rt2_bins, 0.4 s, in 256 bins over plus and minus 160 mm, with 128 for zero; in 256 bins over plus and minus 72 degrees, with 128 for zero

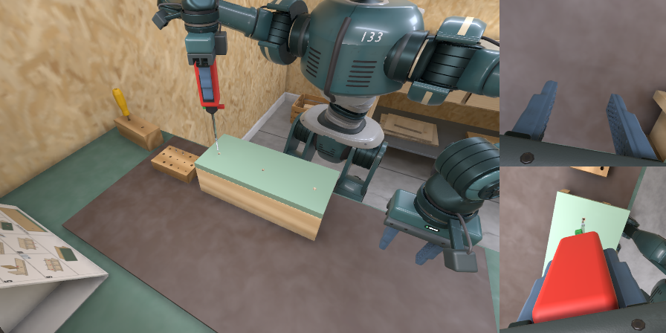R 407 -178 1180, 0 -2 -100, -80 -61 1, 42. L 415 298 1008, 0 0 -100, 17 -99 0, 51. Base. Camera 750 218 1429, -55 -46 -70, -62 78 -2

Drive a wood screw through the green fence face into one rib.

0 128 128 116 128 128 129 181 128 128 128 128 128 128 138 128 128 128
